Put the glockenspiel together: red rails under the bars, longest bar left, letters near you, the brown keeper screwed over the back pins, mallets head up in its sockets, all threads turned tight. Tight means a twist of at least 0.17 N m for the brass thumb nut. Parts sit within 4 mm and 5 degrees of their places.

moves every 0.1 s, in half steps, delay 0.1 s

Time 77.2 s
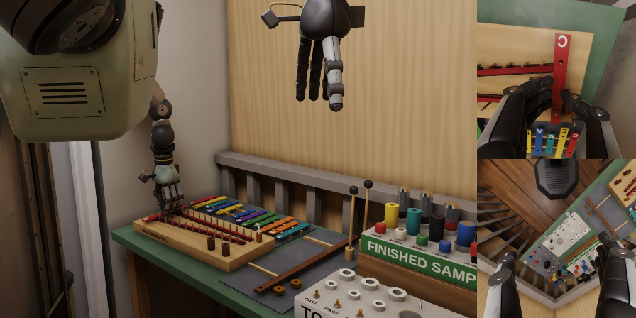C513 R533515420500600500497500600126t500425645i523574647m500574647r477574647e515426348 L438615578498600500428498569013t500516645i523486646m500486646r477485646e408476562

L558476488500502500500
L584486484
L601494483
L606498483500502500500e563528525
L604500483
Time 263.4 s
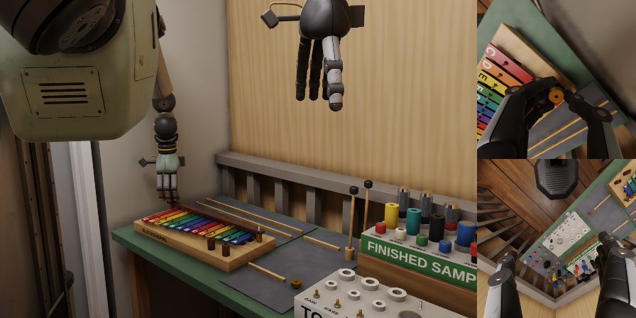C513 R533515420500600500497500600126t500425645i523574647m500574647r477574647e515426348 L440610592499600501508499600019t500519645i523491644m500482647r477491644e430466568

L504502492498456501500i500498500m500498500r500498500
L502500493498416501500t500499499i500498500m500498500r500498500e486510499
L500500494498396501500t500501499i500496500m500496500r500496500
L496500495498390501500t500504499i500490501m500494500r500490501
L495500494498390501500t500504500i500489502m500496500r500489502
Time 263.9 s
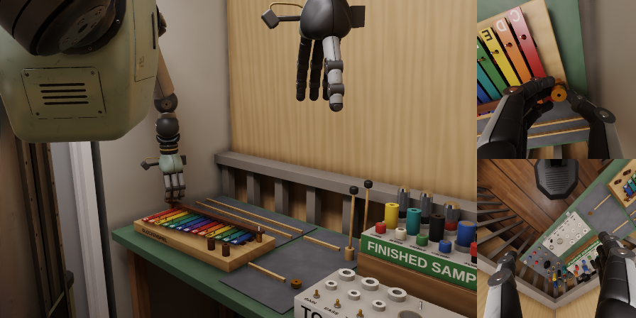C513 R533515420500600500497500600126t500425645i523574647m500574647r477574647e515426348 L441610592499600500449499586027t500524645i523488644m500479647r477488644e428467568

L497498497500390500500t500504500i500491502r500491502e479510497
L499498498500394500500t500502500r500494501
L500498500500394500500t500499500i500497500r500497501
L497498500500394500500i500498500
L500498500500394500500e478512495
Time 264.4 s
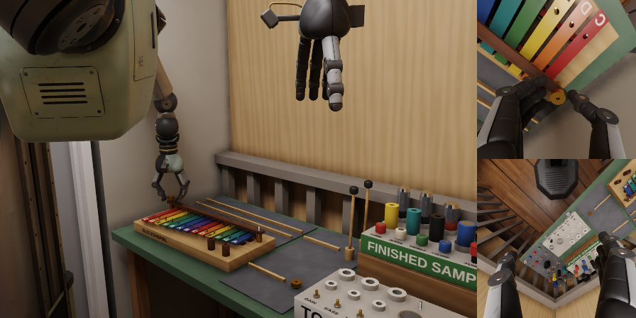C513 R533515420500600500497500600126t500425645i523574647m500574647r477574647e515426348 L441611591499600500400499491032t500526645i523477646m500476647r477477646e422469567

L499498498498392501500
L497496500500392500500
L497496500500392500500
L499496498500394500500e475516492
L500498500500392500500
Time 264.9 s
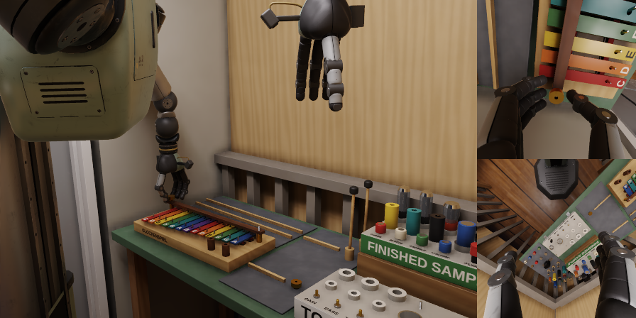C513 R533515420500600500497500600126t500425645i523574647m500574647r477574647e515426348 L441611592499600500447500415032t500525645i523476646m500476647r477476647e417471566

L499498498500400500500
L499496498500440500500
L497498497500480500500
hold
L499498498500500500500
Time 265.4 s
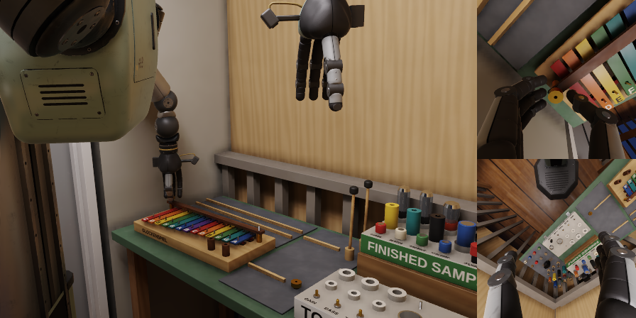C513 R533515420500600500497500600126t500425645i523574647m500574647r477574647e514426348 L441611591499600500502500400032t500525645i523476646m500476647r477476647e412474564

hold
hold
L496496498
L493496498
L493496498502500499500
hold
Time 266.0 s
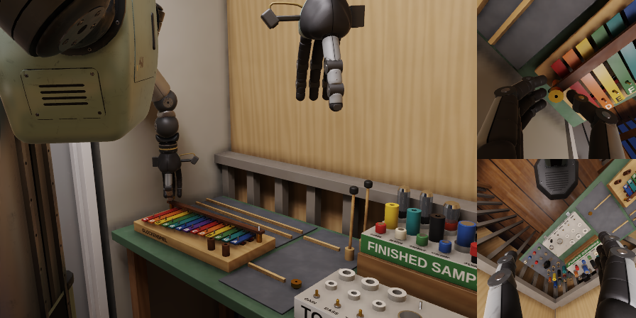C513 R533515420500600500497500600126t500425645i523574647m500574647r477574647e514426348 L440610592499600500502500400032t500525645i523476646m500476647r477476647e412474564

hold
hold
Lt500496500i500503500m500504500r500504500
Lt500495500i500506500m500505500r500505500
Lt500495500i500504500m500505500r500505500
Lt500495500i500504500m500505500r500505500
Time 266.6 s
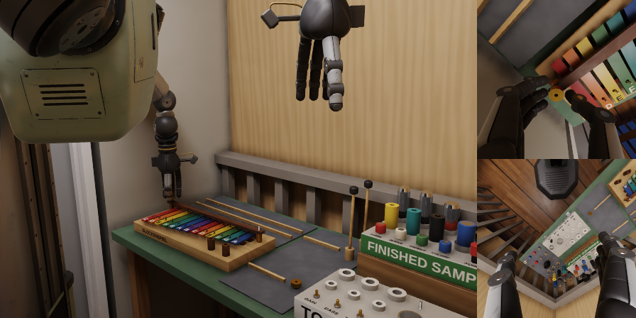C513 R533515420500600500497500600126t500425645i523574647m500574647r477574647e514426348 L440610592499600501502501400025t500522645i523480646m500479647r477480647e411474564

Lt500495500i500504500m500505500r500505500
Lt500500499i500504500m500500499
Lt500496499i500501500m500503499
Lt500487495i500504498m500508497r500505498
Lt500479491i500508497m500513496r500509496
Lt500478490i500509496m500514495r500509496
